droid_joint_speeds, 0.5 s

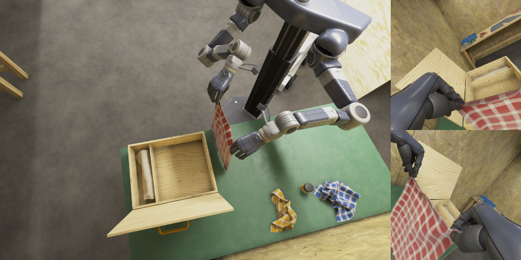R joints 8 57 -49 110 9 -99 49, 524 -5 1206, 34 12 -93, 94 5 35, 0, tips 16 48 122, 21 57 126, 3 54 124, -12 47 120, -28 52 109. L joints 52 88 -79 84 76 -44 19, 654 202 1205, 30 -20 -93, -90 27 -34, 0, tips 13 -47 124, 22 -52 126, 4 -53 127, -12 -43 120, -28 -49 109. Torso joints 697. Base. Camera 960 276 2060, -28 -27 -92, -70 72 0

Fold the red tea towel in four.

[0.00, 0.00, 0.00, 0.00, 0.00, 0.00, 0.00, 1.00, 0.000, 0.000, 0.000, 0.000, 0.000, 0.000, 0.000, 0.000, 0.000, 0.000, 0.000, 0.000, 0.000, 0.000, 0.000, 0.00, 0.00, 0.00, 0.00, 0.00, 0.00, 0.00, 1.00, 0.000, 0.000, 0.000, 0.000, 0.000, 0.000, 0.000, 0.000, 0.000, 0.000, 0.000, 0.000, 0.000, 0.000, 0.000, 0.000, 0.000, 0.000, 0.000]
